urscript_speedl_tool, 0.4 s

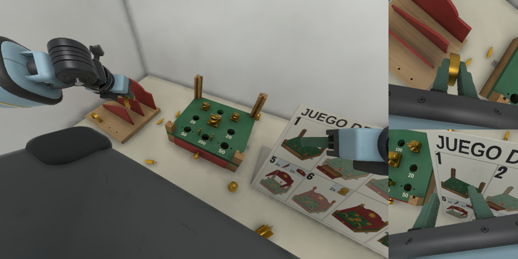R 294 256 165, 3 82 58, 100 0 -5, 49. L -249 301 401, 4 82 58, 100 0 -7, 15. Base. Camera 502, 0 78 62, 100 0 0

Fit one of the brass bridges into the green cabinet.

speedl(in_tool([0.000, 0.000, 0.000, 0.00, 0.00, 0.00]), a=5) # right
rq_move(141) # right
speedl(in_tool([-0.024, 0.240, -0.016, -0.60, 0.01, 0.84]), a=5) # left
rq_move(253) # left
set_base([0.000, 0.000, 0.000])
